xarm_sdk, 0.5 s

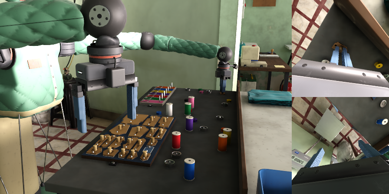R 842 -540 1042, 0 0 -100, 45 89 0, 110. L 871 680 825, 0 0 -100, 57 -82 0, 11. Camera 1152 -1035 1250, -40 88 -27, 91 41 -1
right.set_servo_cartesian([841.6, -540.2, 1042.2, -179.9, -0.2, 153.1])
right.set_gripper_position(847)
left.set_servo_cartesian([871.1, 679.9, 824.8, 179.8, -0.2, 34.5])
left.set_gripper_position(87)

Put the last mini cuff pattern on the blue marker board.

right.set_servo_cartesian([841.5, -540.1, 1042.3, -180.0, -0.2, 153.1])
left.set_servo_cartesian([869.2, 667.1, 883.3, 179.8, -0.1, 37.0])
left.set_gripper_position(2)
